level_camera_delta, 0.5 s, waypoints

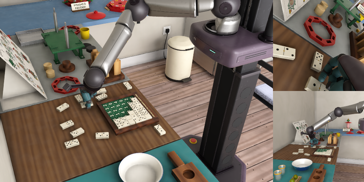R -195 852 1072, 0 100 0, -37 0 93, 10, tips 18 29 107, 18 64 108, 6 44 70, -10 40 62, -21 40 56. Base. Camera 869, 2 58 81, 100 -3 0

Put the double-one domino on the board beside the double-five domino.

R573474491501420499490t500506498i501494497m500500495r500501495l500501497 B500500500
